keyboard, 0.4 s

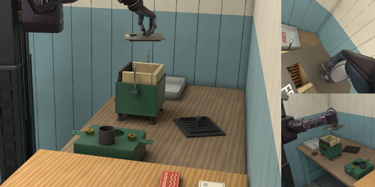R 32 297 1766, 3 100 0, 92 -3 40, 5, tips 15 30 104, 18 50 106, 1 44 105, -11 40 102, -23 43 92. Base. Camera 683, 1 30 95, 100 -3 0

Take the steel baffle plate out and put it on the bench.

> d1 r11 s43 q12 x5 thumb -1 0 0
